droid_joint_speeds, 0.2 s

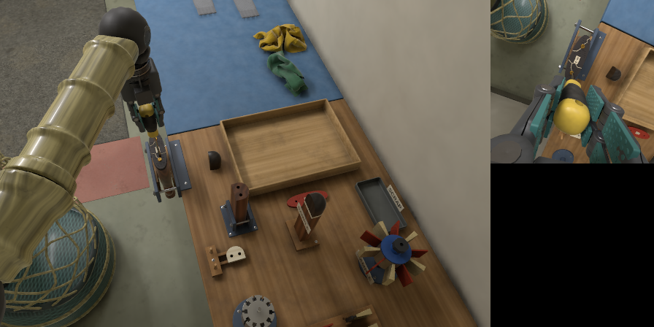R joints 113 29 83 110 110 88 -32, 627 23 311, 1 -1 -100, 93 37 0, 31. Torso joints 643. Base. Camera 808 -522 983, 5 53 -85, 100 -2 5

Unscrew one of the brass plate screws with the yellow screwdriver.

[0.20, -0.03, -0.24, 0.01, 0.12, -0.20, 1.92, 1.00, 0.000, 0.000, 0.000, 0.00]
